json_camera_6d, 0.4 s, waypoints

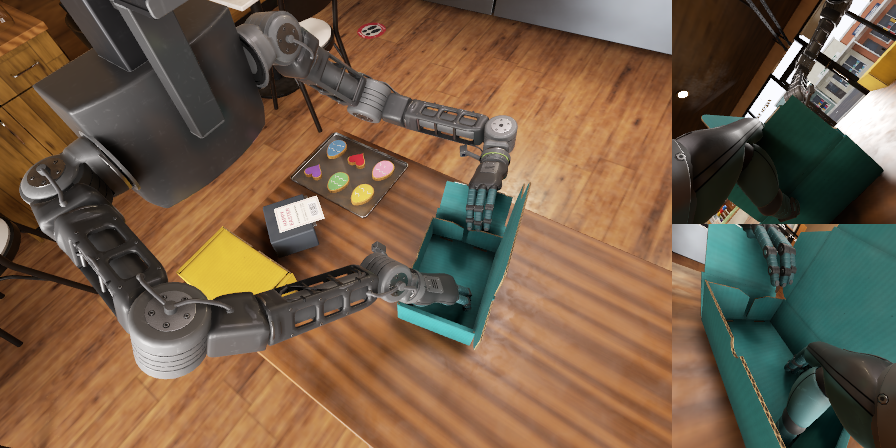R 216 169 852, 15 55 82, 98 -19 -5, 96, tips 15 -12 123, 21 104 125, 5 107 125, -13 107 121. L 315 -5 867, -4 99 16, 50 -12 86, 67, tips 11 -8 124, 21 -90 126, 4 -90 125, -13 -91 122. Base. Camera 839, -14 -56 -82
{"right": {"position": [0.216, 0.169, 0.852], "rotation": [-0.128, -0.811, 0.571, 0.980, -0.192, -0.054], "gripper": 0.096, "thumb": [0.015, -0.012, 0.123], "index": [0.021, 0.104, 0.125], "middle": [0.005, 0.107, 0.125], "ring": [-0.013, 0.107, 0.121]}, "left": {"position": [0.315, -0.005, 0.867], "rotation": [-0.866, -0.114, 0.487, 0.499, -0.120, 0.858], "gripper": 0.067, "thumb": [0.011, -0.008, 0.124], "index": [0.021, -0.090, 0.126], "middle": [0.004, -0.090, 0.125], "ring": [-0.013, -0.091, 0.122]}, "base": [0.000, 0.000, 0.000]}

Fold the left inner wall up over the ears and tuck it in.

{"right": {"position": [0.210, 0.177, 0.866], "rotation": [-0.128, -0.814, 0.567, 0.987, -0.158, -0.005], "gripper": 0.096, "thumb": [0.015, -0.012, 0.123], "index": [0.021, 0.106, 0.125], "middle": [0.005, 0.106, 0.127], "ring": [-0.013, 0.106, 0.121]}, "left": {"position": [0.323, -0.047, 0.858], "rotation": [-0.864, -0.098, 0.494, 0.502, -0.096, 0.860], "gripper": 0.060, "thumb": [0.011, -0.014, 0.124], "index": [0.021, -0.090, 0.126], "middle": [0.004, -0.090, 0.125], "ring": [-0.013, -0.091, 0.122]}, "base": [0.000, 0.000, 0.000]}
